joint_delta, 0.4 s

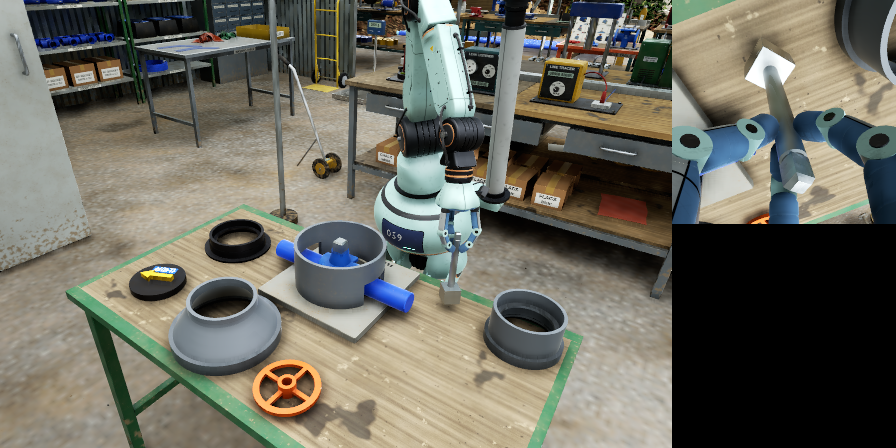R joints -45 -1 137 -21 23 19, 249 254 173, 18 17 -97, 71 66 25, 10, tips 0 -12 146, 13 8 146, -10 6 145. Torso joints 143. Base. Camera 1130 576 732, -70 -52 -49, -61 80 1

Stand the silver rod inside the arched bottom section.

R535440491553561448490t500514493i481488488m515493491 B500500500
